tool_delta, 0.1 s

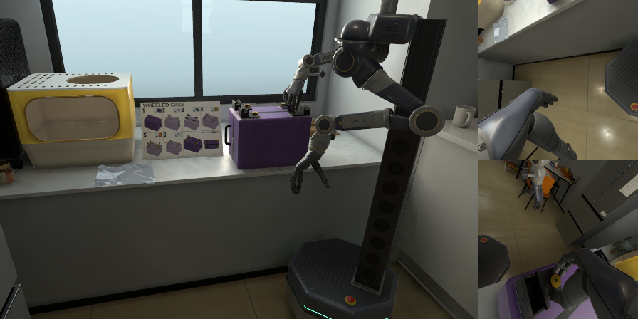R 280 427 1557, 0 100 1, -58 1 -81, 28, tips 14 25 124, 23 68 125, 6 69 126, -10 41 64, -22 40 57. L 284 579 1050, 25 86 -44, 80 -44 -41, 96, tips 15 12 123, 21 -106 124, 4 -106 125, -13 -107 122, -28 -104 102. Base. Camera 1392, 1 41 91, 100 -3 0

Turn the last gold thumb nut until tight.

R500500501499500459499t501500501i500500500m500500500r500499502l500500502 L500500500500500500500 B500500500
